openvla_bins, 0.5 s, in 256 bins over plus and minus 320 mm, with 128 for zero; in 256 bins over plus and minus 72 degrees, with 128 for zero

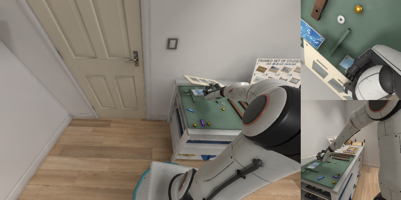R 461 -113 776, 0 -67 74, 0 74 67, 0, tips 25 61 173, 32 84 176, 8 80 177, -14 61 79, -31 59 72. Base. Camera 609, 0 -70 -71

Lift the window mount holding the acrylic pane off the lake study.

143 151 105 127 129 129 0 128 128 128 128 128 128 128 128 128 128 128 128 128 128 128 128 128 128
